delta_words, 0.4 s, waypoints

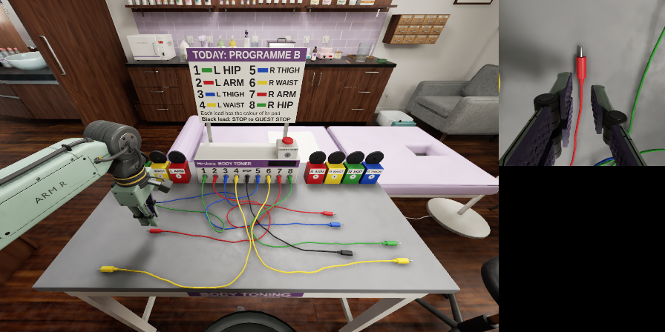R -272 432 312, -4 100 1, 2 -1 100, 18. Base. Head 0 39. Camera 512, 0 63 78, 100 0 0

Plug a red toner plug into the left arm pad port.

R down 58 ccw 1 tipright 1 close 1 B500500500
